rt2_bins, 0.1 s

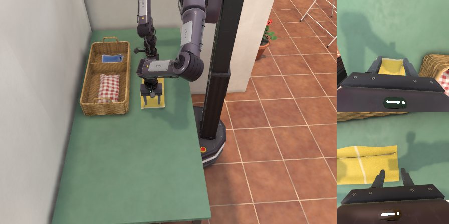R 301 20 67, 0 0 -100, 15 -99 0, 45. L 258 314 96, 0 0 -100, 99 14 0, 60. Base. Camera 79 1256 1149, 6 -64 -76, -100 -10 0

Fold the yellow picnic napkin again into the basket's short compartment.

0 127 127 122 130 128 128 151 128 128 128 128 128 128 116 128 128 128
